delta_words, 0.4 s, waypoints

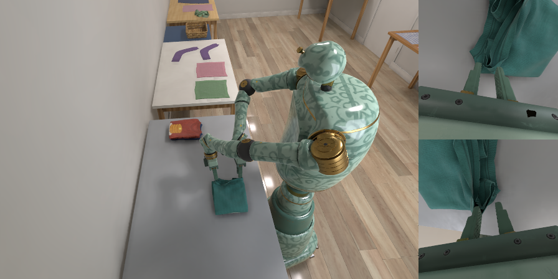R 127 1073 823, 3 94 -33, -11 33 94, 26. L -3 1075 813, 16 93 -32, 10 -34 -94, 26. Base. Camera 1135, -2 70 71, 100 4 0

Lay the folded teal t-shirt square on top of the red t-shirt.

R up 25 away 1 tipaway 9 tipleft 1 L left 1 up 26 away 1 tipaway 9 tipleft 1 B500500500
